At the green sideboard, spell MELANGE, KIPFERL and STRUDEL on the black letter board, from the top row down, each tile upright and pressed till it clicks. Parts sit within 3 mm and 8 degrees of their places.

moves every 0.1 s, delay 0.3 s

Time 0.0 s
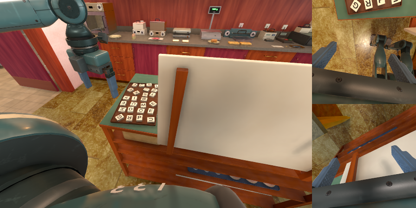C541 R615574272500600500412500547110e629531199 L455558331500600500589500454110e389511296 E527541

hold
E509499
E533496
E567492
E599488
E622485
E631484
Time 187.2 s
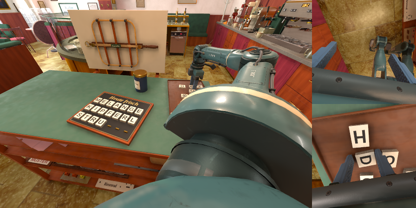C540 R560601410500600500505500400041e578537338 L393559198500600500558500582110e418512128 E445540

R500492500
R499484500500499500500
R494482496500496500500
R487485490499491500500
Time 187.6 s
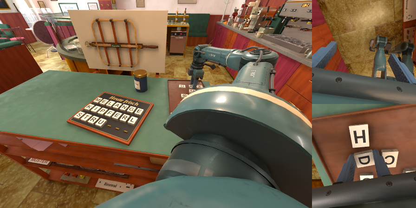C540 R560601410500600500505500400037e578537338 L393559198500600500558500582110e418512128 E445540

R476488482499483500500
R467490476500476500500
R458493470500470500500
R453496466499467500500
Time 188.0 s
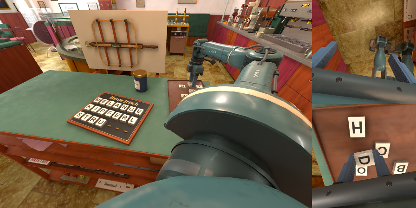C540 R556594407500600500515500401037e579536337 L393559198500600500558500582110e418512128 E445540

R451498464499465501500
R451499464499465501500e498506503
R450500464499465501500
R449501465500465500500
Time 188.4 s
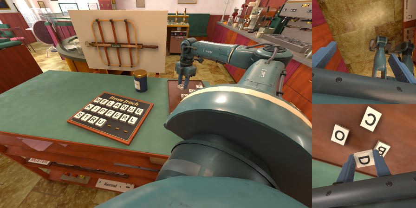C540 R537591394501600500557500418037e582534334 L393559198500600500558500582110e418512128 E445540

R451501464500465500500
R452500464499465500500
R451500465499466500500
R451500465500466501500
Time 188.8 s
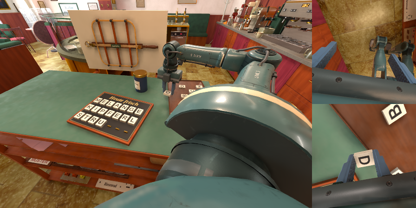C540 R515591379501600501591500459037e579536337 L393559198500600500558500582110e418512128 E445540

R451500465500465501500
R451500465499465500500
R451501465499465500500
R451500465500466500500
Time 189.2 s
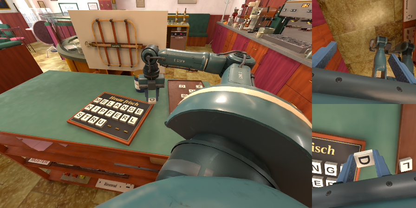C540 R494591363500600501599500511037e568541345 L393559198500600500558500582110e418512128 E445540

R451500465500466501500
R451501465500466501500e447509508
R454502468500468500500
R459503471500471500500
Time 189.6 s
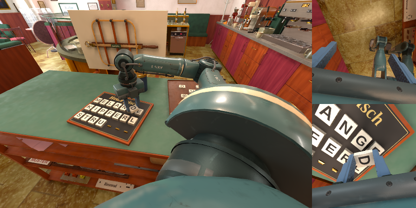C540 R472591348501600500580499560037e548549353 L393559198500600500558500582110e418512128 E445540

R470506478499478500500
R481507486500486501500
R491504494500494501500
R498502498
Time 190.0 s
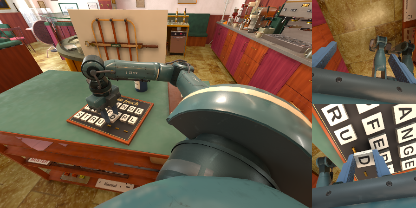C540 R453592335501600500545499589037e525552355 L393559198500600500558500582110e419511128 E445540

hold
hold
R500505500
R500510500
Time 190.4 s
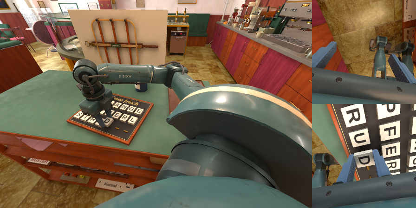C540 R449593332500600500537500593037e519553354 L393559198500600500558500582110e418511128 E445540

R500510500
R500509500
R500511500
R500513500
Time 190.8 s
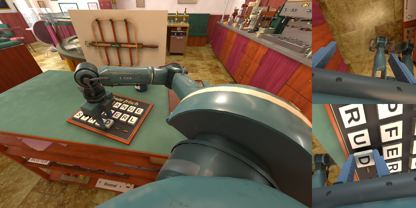C540 R449596332500600500537500593037e520554354 L393559198500600500558500582110e418511128 E445540

R500516501
R500521501
R501521501
R500521501
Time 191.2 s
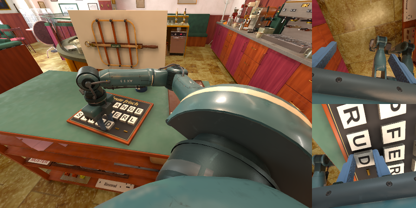C539 R449598333500600500537500593037e520556354 L393559198500600500558500582110e418512128 E445540

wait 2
R500511501
R500503501500500500510
R500501501
hold
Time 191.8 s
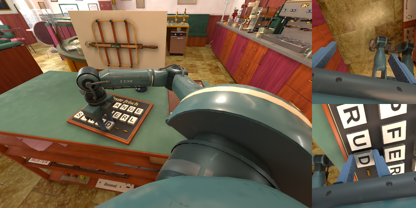C539 R449599333500600500537500593037e520556355 L393559198500600500558500582110e418512129 E445540

hold
hold
hold
hold
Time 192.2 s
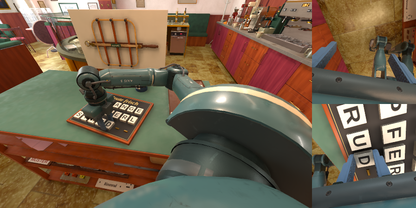C539 R449598332500600500537500593037e520556354 L393558198500600500558500582110e418511128 E445540

hold
R500498500
R500492500
R501485500
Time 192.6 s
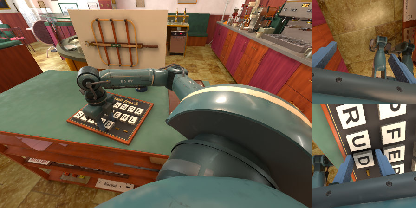C540 R449599332500600500537500593047e520556354 L393559198500600500558500582110e418511128 E445540

R507485501
R516489504
R529493508500502499500
R541494510
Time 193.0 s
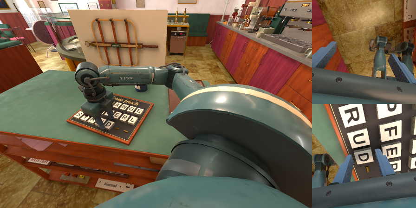C540 R450594332500600500537500593047e520554354 L393559198500600500558500582110e419511128 E445540

R551496512499503500500
R557497513499503500500
R558499514500503500500
R558500514500503500500
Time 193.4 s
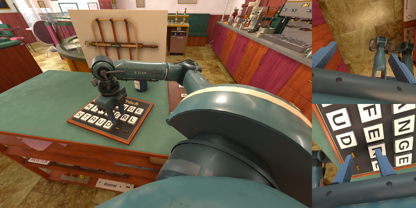C540 R464591336500600500539500592047e532552355 L393559198500600500558500582110e418511128 E445540

R559500514500503499500
R559500515500503499500
R559500515500503500500
R560500514500504500500
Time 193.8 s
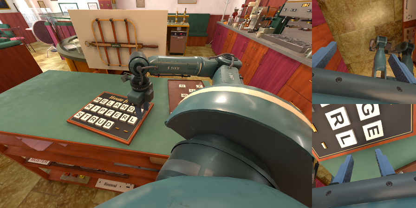C540 R490591342499600500543500590047e561544349 L393559198500600500558500582110e418511128 E445540

R559499514500504500500e542479450
R559500515500503500500
R559500515500503500500
R559500515500503499500
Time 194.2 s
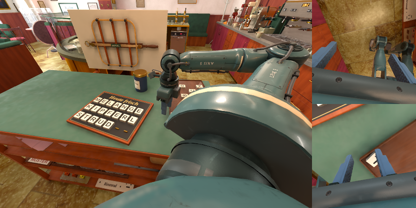C540 R516591348500600500548500588047e586531330 L393559198500600500558500582110e418511128 E445540

R559500516500503499500
R558501515500503500500e512497466
R555502513500503500500e509501472
R550505512500503499500e506501480
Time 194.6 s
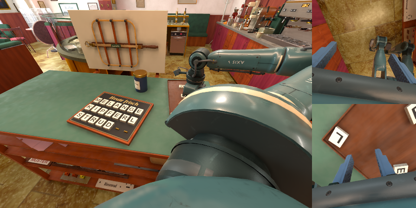C540 R542591354500600500552500586047e598525308 L393559198500600500558500582110e418512128 E445540

R537507510
R523508506
R511506503
hold
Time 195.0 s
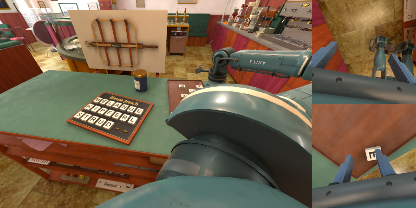C540 R563592359499600500555501583047e602524296 L393559198500600500558500582110e418512128 E445540

hold
hold
hold
R500507500500501500500
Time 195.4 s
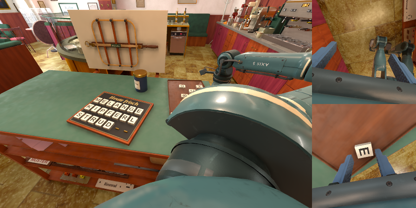C540 R569594360500600500556500583047e603525295 L393559198500600500558500582110e418512128 E445540

R500514501
R500515501
R500512501
R500507500
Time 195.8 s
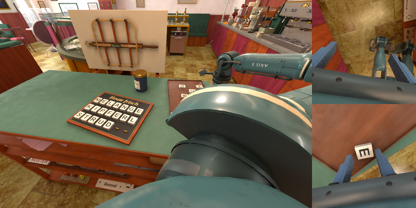C540 R569596361500600500556500583047e603525295 L393559198500600500558500582110e418511128 E445540

R500503500501500500480
R500501500
hold
hold
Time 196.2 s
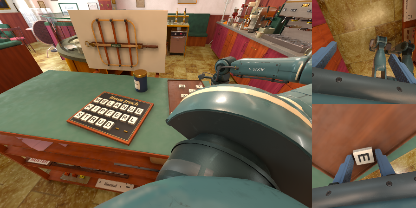C540 R569601361500600500556500583047e602526297 L393559198500600500558500582110e418512128 E445540

R500499500
R500492500
R499485499e501500496
R493483497
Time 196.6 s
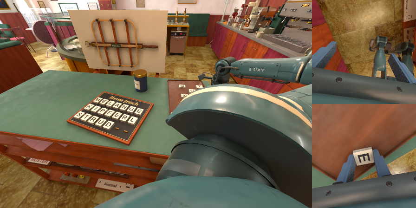C540 R569601361500600500556499583037e603526296 L393559198500600500558500582110e418512128 E445540

R484485495499499500500
R471488491499498500500
R458491487500497500500
R448493484500497500500e494500520
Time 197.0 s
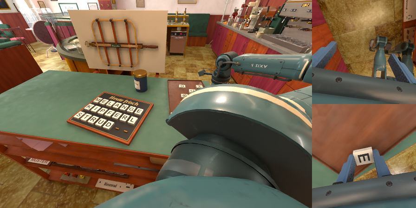C540 R567595360500600500556499583037e603525295 L393559198500600500558500582110e418512128 E445540

R442495482500497500500e491504529
R440498481499497501500e487506536
R440500481499496501500e483510542
R440500481500496500500
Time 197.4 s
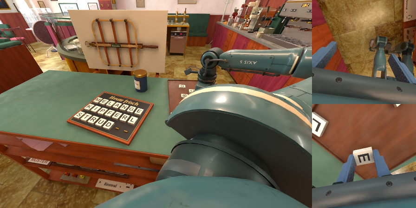C540 R548591354501600500553499585037e601524301 L393559198500600500558500582110e418511128 E445540

R440500482500497500500
R440501481500497500500
R440500481500496501500
R440500481500496501500
